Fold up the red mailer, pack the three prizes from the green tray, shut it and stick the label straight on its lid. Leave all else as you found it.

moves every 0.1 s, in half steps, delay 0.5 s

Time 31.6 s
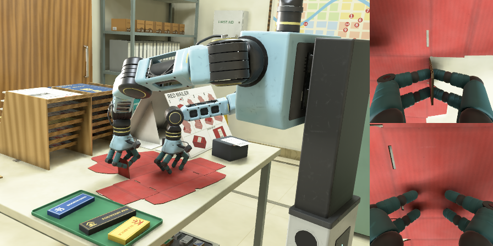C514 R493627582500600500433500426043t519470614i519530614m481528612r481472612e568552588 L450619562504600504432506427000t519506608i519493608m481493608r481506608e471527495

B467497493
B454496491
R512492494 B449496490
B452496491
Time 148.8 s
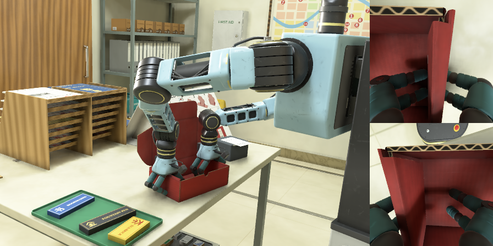C514 R527625566505600505428507431060t519462620i519538620m481537620r481462620e599553575 L490627531500600500428500431010t519514608i519488607m481488607r481514608e484526470

Rm500504501 Lm500508494
Li500508494
hold
Rm500505500 Lt500494497i500508495r500489493
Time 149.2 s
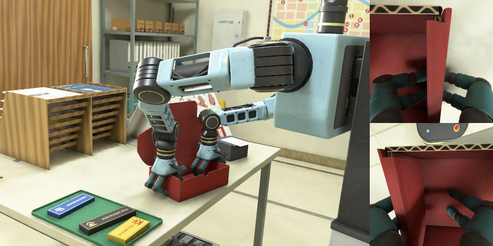C514 R527625566505600505428507431060t519462620i519538620m481537620r481462620e599553575 L489628530500600500428500431004t519512607i519492605m481491605r481511607e484526470

L503500503t500495498i500506496m500506496r500492495
Ri500503502 L503502503t500496498i500504497m500504497r500493495
Rm500503501 L503508503500500502500t500497499i500503498m500503498r500494497
L503514503r500495497
L503518503t500498499i500502498m500503498
Rm500501501 L504524501i500502499r500496498
L504526501498500502500i500501501m500501500r500496498
L504528501495500503500
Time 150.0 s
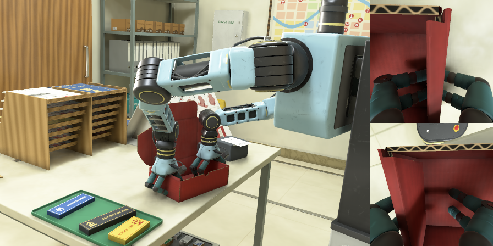C514 R528625566505600505428507431060t519462620i519538620m481540620r481462620e599553575 L489628531500600500428500431004t519512608i519491605m481491606r481511608e484526470

Rm500500501 L504530501495500505500i500500501
L504530501493500505500
Rm500499500 L504530501
L504528501495500503500
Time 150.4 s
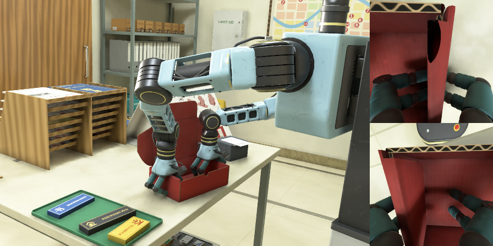C514 R528625566505600505427507432060t519462620i519538620m481540620r481462620e599553575 L489628531499600500428500431004t519512607i519491605m481491605r481512607e484527471

Rm500498500
hold
hold
R505492503500498498500 L506518501498500500500m500501500r500497499
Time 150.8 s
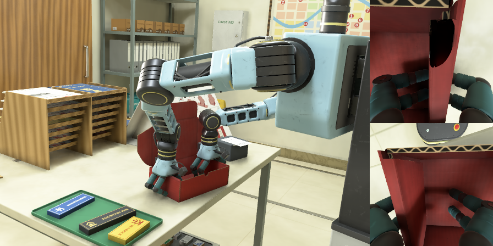C514 R528625566505600505427507432060t519462620i519538620m481540621r481462620e598553575 L489629530497600498428497431005t519512607i519490606m481491605r481511606e485527472

R507468506500498500500m500498500 L506510501500500498500t500499500r500499500
R508444508498498502500 L506502501501500496500t500501500i500499500m500499500r500501500
R509424512497498503500i500499499 L506494501501500496500
R515414514495498505500i500498498 L504482501501500496500t500503500i500497500m500497500r500502500
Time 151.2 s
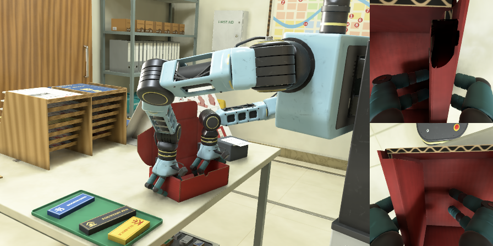C514 R528625566505600505427507432060t519462620i519538620m481540620r481462620e598553575 L489629530496600498428496431005t519512607i519490606m481490605r481511606e485527472

R525408518492500506500 L504466499502500498500t500504500i500495500m500495500r500504500
R544410524494500507500i500499499e554466543 L502444498502500498500t500512501i500486502m500486502r500512502e487464487
R560422526 L503428497t500506501i500491502m500491502r500508501e486454482
R551448520 L498416491t500510504i500488505m500488506r500511505e483448474
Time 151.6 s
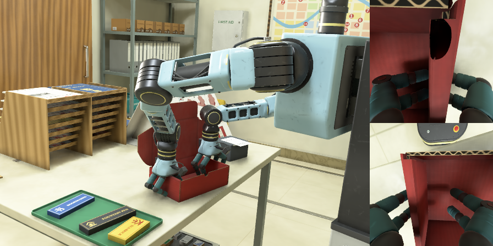C514 R529618568504600504428505431062t519462620i519541622m481538620r481462620e601551578 L489629531499600499428498431007t519513608i519490606m481490606r481513607e484527471

L494406482t500506504i500492505e481446465
L486400470e478442452
L482400461
R500498498 L487426466
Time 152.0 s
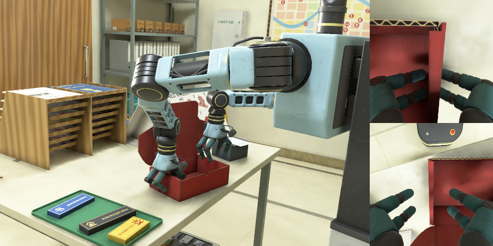C514 R533605571500600501428501431060t519462620i519539620m481538620r481462620e607548583 L490623531499600500428500431023t519521608i519482607m481482607r481520608e483524469

hold
L500486492m500499500
hold
hold
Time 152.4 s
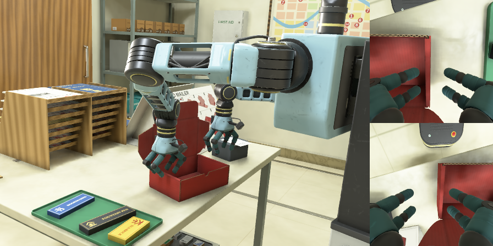C514 R538600573500600501428500431060t519462620i519539620m481538620r481462620e613545587 L488607528499600501428500431039t519528612i519473612m481473612r481527612e480515463

hold
hold
R502500498
L501500496
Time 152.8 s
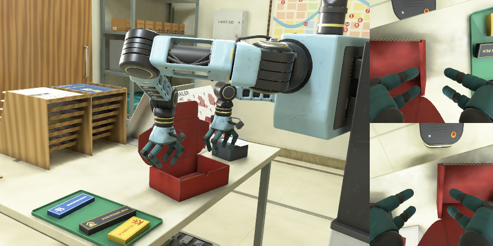C514 R538600573500600501428500431060t519462620i519539620m481538620r481462620e613545587 L487600525500600500428500431040t519528612i519472612m481472612r481528612e478510457

L501500496
hold
L503500497
hold
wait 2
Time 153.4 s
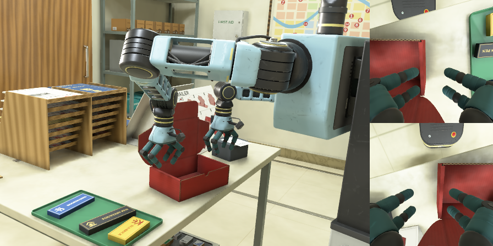C514 R538600573500600501428500431060t519462620i519539620m481538620r481462620e613545587 L487600525500600500428500431040t519528612i519472612m481472612r481528612e478510457

Lt500502502i500498502m500498502r500502502
Lt500510511i500490511m500490511r500510511
Lt500523517i500476517m500476518r500524518
Lt500530515i500468516m500468516r500532516
Lt500525508i500473509m500473509r500527509
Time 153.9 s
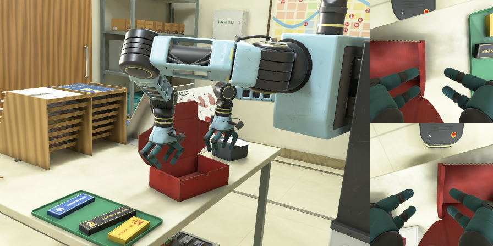C514 R538600573500600501428500431060t519462620i519539620m481538620r481462620e613545587 L487600524500600500428500431040t519528612i519472613m481472612r481528612e478510457

hold
Lt500507500i500492500m500492500r500508500
hold
hold
Rt500498501i500501501m500502501r500498501
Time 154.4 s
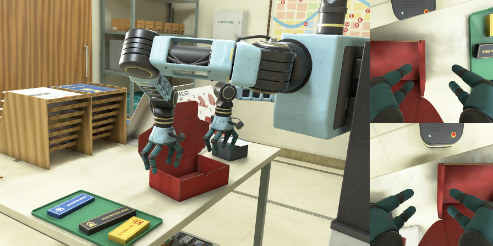C514 R538600573500600501428500431060t519462620i519539620m481538620r481462620e613545587 L487600524500600500428500431093t518556631i519446630m481446630r481554630e478510457

Rt500492506i500508506m500508506r500492506
Rt500482510i500518510m500518510r500482510
Rt500479509i500523509m500524509r500476509
Rt500482505i500520505m500520505r500480505
hold
